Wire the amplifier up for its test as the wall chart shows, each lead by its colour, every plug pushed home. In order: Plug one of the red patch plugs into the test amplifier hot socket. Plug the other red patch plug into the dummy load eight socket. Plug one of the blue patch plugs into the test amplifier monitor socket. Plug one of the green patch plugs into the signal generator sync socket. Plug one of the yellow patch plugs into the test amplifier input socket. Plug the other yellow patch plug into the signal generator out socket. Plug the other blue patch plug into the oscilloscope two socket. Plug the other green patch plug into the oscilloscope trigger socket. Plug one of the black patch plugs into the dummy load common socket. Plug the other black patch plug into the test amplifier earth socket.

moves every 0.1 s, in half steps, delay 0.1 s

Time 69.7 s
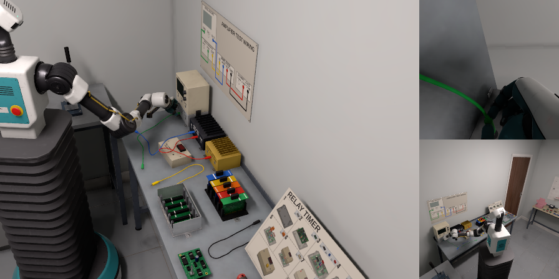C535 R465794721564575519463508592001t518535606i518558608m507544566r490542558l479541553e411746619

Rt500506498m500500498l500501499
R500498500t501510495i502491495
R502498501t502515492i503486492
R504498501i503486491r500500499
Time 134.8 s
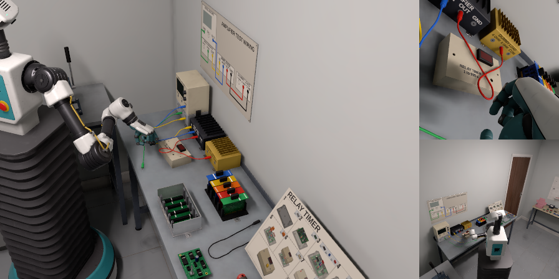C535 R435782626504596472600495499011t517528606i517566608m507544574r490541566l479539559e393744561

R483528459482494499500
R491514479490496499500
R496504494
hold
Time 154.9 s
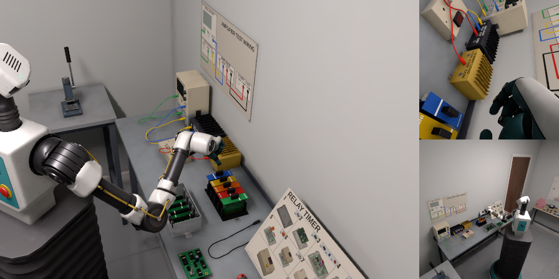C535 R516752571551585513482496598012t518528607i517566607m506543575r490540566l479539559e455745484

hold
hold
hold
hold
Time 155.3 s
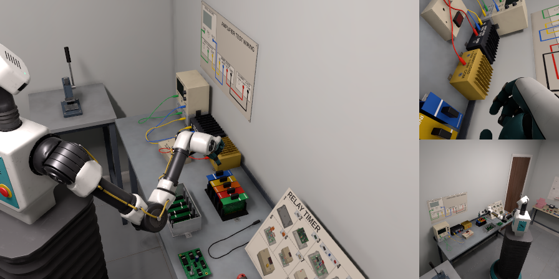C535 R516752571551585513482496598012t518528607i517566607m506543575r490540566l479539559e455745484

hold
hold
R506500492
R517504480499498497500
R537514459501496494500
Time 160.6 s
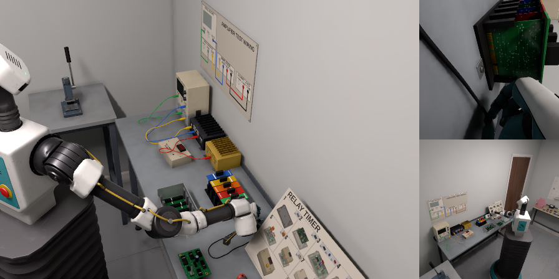C535 R556798531563572530462495592001t517535606i518558608m506543567r490540560l479539554e468732465

R490394493502468496500m500501498
R488384489504460497500t500503499m500501500r499501500l500501500
R484378487505454494500i500496498
R481376485508452493500t500504498i500495497m500501499r500501499l500501499
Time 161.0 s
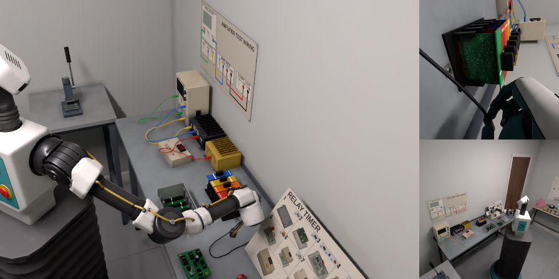C535 R555782530559571539449495586001t517534606i519558608m506544564r490541558l479540553e472723456

R479374484511452492500t500505498i501494497
R480376483515456492500t500506497r500501498
R480378483518460491500i501493496m500500499l500500499
R480382483521464490500i501493496
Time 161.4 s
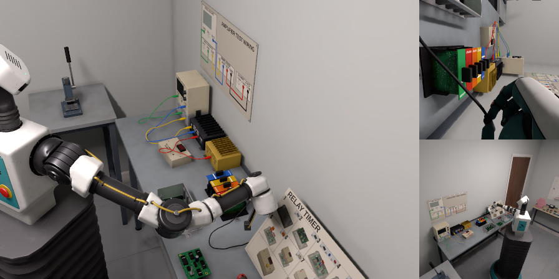C535 R551757528546565561423494564002t517535606i519558608m506545564r490542557l478541552e478711452

R478382482523466487500t501507497
R478380482525468486500
R477378484527472487500
R477378484529474488500
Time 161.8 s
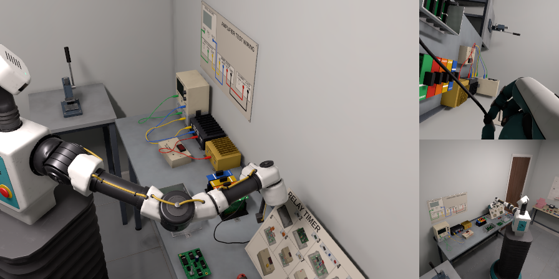C535 R547737525535553577411493546002t517535606i518558608m506545563r490543556l478541551e480701450

R479378484530476486500
R479378484531478484500
R481378485531482484500
R480380487528486485500
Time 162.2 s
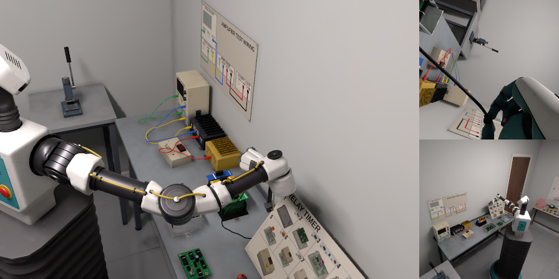C535 R544710522524532592404494527002t517535606i518558608m506545563r490543556l478541551e481693448

R483384489527490487500t500506497
R484388492527492487500t500507497i502492496
R486386493528496485500t500505498i501494497
R488384496530500486500t500503499i501496498
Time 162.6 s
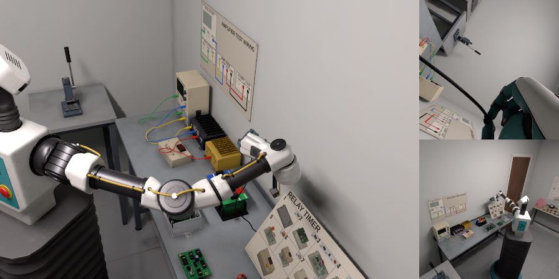C535 R541687520519513597402499519002t517535606i518558608m506545563r490543556l478541551e482688447

R490380497531502489500m500500501r500500501l501500501
R490380497531504489500m500499502
R492380498531508492500r500500502l501500502
R492382498531510492500i501495497
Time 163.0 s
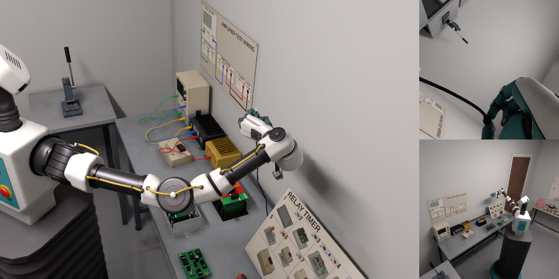C535 R540664519519492598402504520002t517535606i519558608m506545564r490542557l478541552e482684447

R493386496531510493500t500504498r499500500l501500500
R491390495531508493500t500505498i501494497m500501499r500500499l500500499
R489392494531508496500t500506497i501493496r500500498
R489396494531508496500m500501498r500501498l500500499
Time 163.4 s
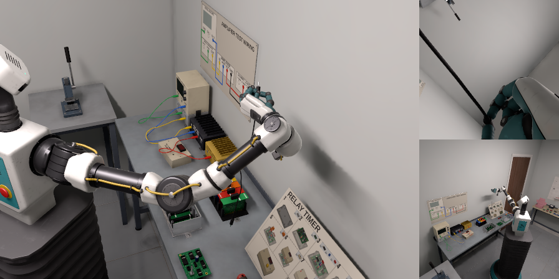C535 R540642518524472593404504526001t517535606i519558608m506544565r490542558l479541552e482682447

R489416494526506498500t500507497
R490442497519504499500
R494470499
R496488500504500500500i501492495
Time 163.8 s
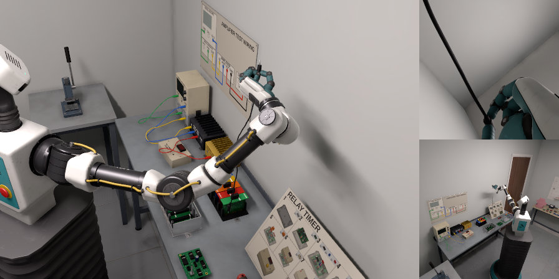C535 R539626517527457586405501530002t517535606i519558608m506545563r490543556l478541551e482681449

hold
hold
hold
hold
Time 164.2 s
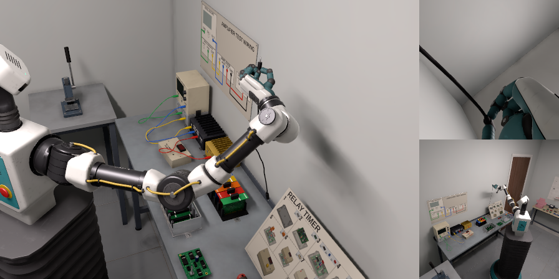C535 R539624517527455585405500531002t517535606i518558608m506545563r490543556l478541551e483681449

hold
R492498503
R492500503
hold
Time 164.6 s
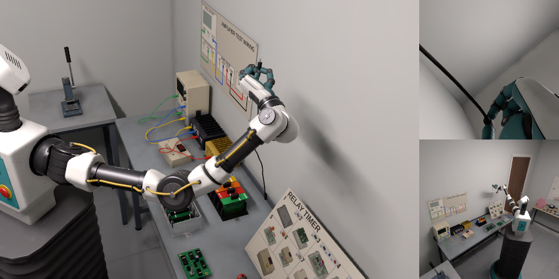C535 R538624517527455585405500531002t517535606i518558608m506545563r490543556l478541551e483681449

hold
hold
hold
hold
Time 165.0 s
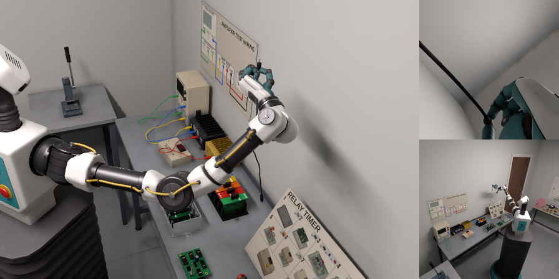C535 R538624517527455585405500531002t517535606i518558608m506545563r490543556l478541551e482681448

hold
hold
hold
hold
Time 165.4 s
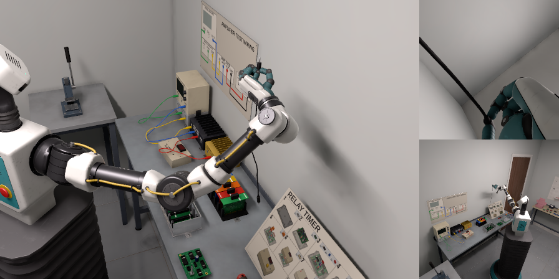C535 R538624517527455585405500531002t517535606i518558608m506545563r490543556l478541551e482681448

hold
hold
hold
hold
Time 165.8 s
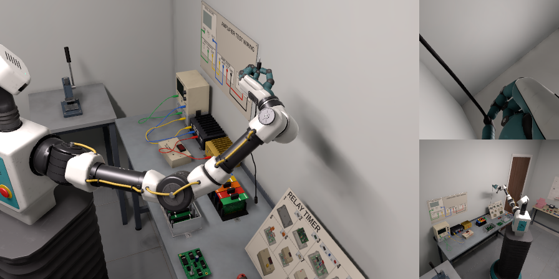C535 R538624517527455585405500531002t517535606i518558608m506545563r490543556l478541551e482681448

hold
hold
hold
hold
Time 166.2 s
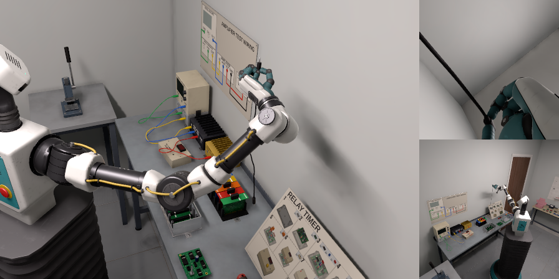C535 R538624517527455585405500531002t517535606i518558608m506545563r490543556l478541551e482681448

hold
hold
hold
hold
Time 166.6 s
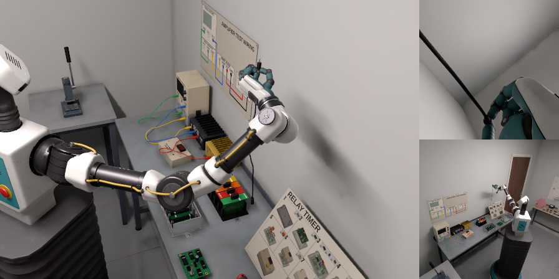C535 R538624517527455585405500531002t517535606i518558608m506545563r490543556l478541551e482681448

hold
hold
hold
hold
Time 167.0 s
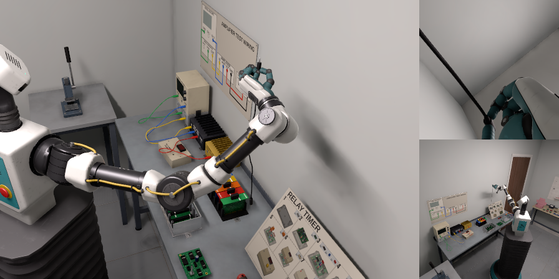C535 R538624517527455585405500531002t517535606i518558608m506545563r490543556l478541551e482681448

hold
hold
hold
hold
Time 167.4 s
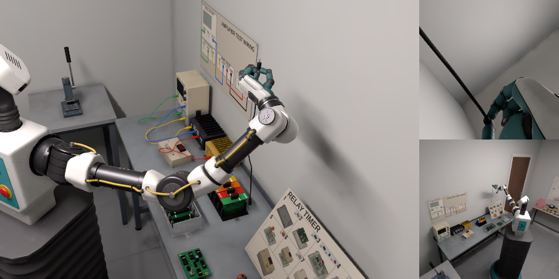C535 R538624517527455585405500531002t517535606i518558608m506545563r490543556l478541551e482681448

hold
hold
hold
hold
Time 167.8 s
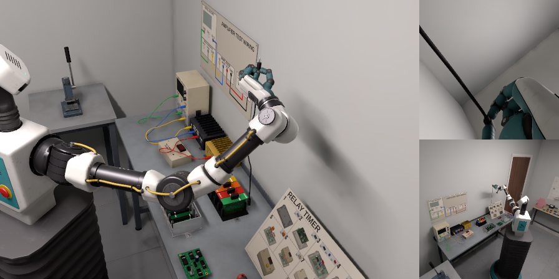C535 R538624517527455585405500531002t517535606i518558608m506545563r490543556l478541551e482681448

hold
hold
hold
hold
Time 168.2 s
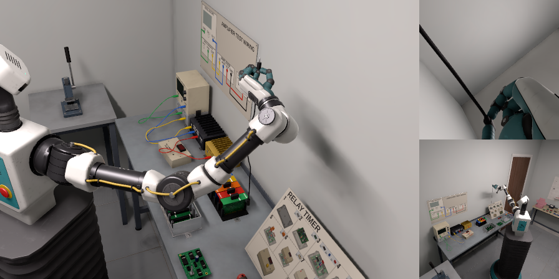C535 R538624517527455585405500531002t517535606i518558608m506545563r490543556l478541551e482681448

hold
hold
hold
hold
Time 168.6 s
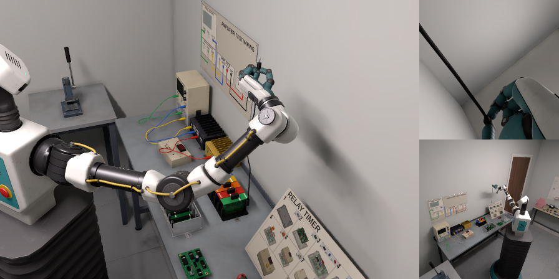C535 R538624517527455585405500531002t517535606i518558608m506545563r490543556l478541551e482681448

hold
hold
hold
hold
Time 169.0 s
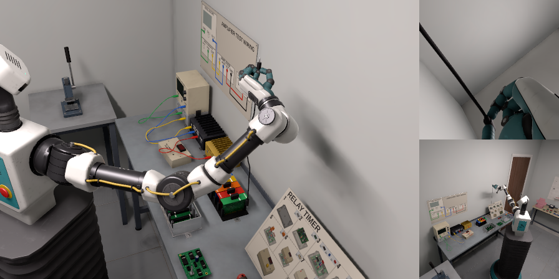C535 R538624517527455585405500531002t517535606i518558608m506545563r490543556l478541551e482681448

R493498505
R490498511
R488498519498500499500
R485498524498498499500
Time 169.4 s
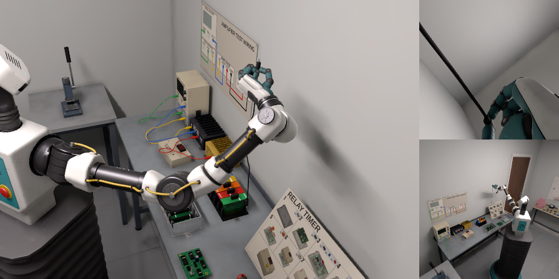C535 R538624517527455585405500531002t517535606i518558608m506545563r490543556l478541551e482681448

R480498535496496498500
R475498543t500504499i502494496l500501499
R470498554496496498500t500502499i501496497m500500501l501500500
R465498558496496498500m500499502r500499501l501500501
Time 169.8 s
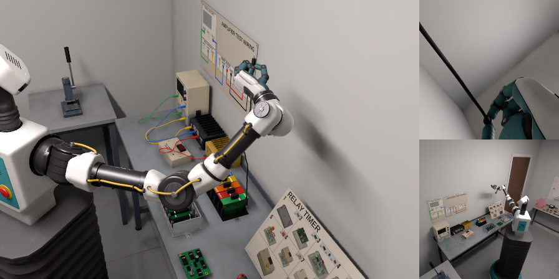C535 R534624525525456586404501529002t517535606i519557608m506545563r490543556l478542551e483682450

R460498565495494497500t500503499i500496498r500499502l501499502
R456500572495494497500m500499502
R450502582494494499500
R446502591492494498500
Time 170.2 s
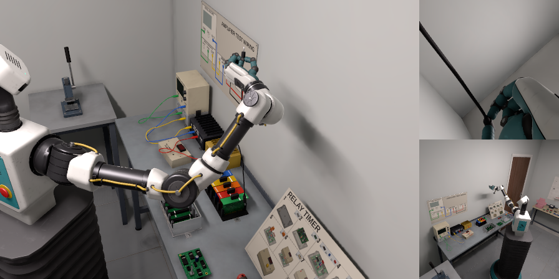C535 R527625538521459588403504525002t517534606i518557608m506544565r490542558l479541553e484685456

R438504598492492498500
R433504603493492496500
R428506604495494497500
R427506602495494497500
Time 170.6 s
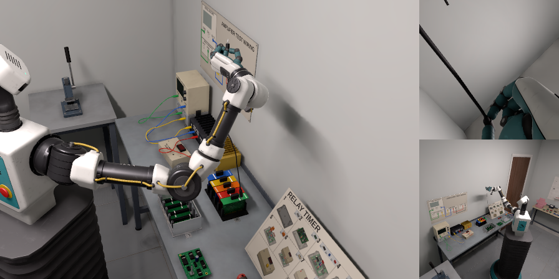C535 R517626554517462591402506521001t517534607i518557608m506544565r490542558l479541553e486690468

R424508598494494499500
R427508593494494499500r500500501
R422510593496496500500
R418512593496496500500
